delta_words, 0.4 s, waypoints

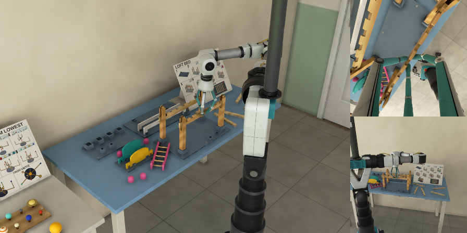R 153 1115 1875, -3 100 5, 72 5 -69, 16, tips 0 -8 199, 15 8 198, -15 8 198. Base. Camera 1296, 0 52 85, 100 0 0

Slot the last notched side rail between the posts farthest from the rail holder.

R down 29 tipaway 0 close 15t500510497i499493499m500494499 B500500500
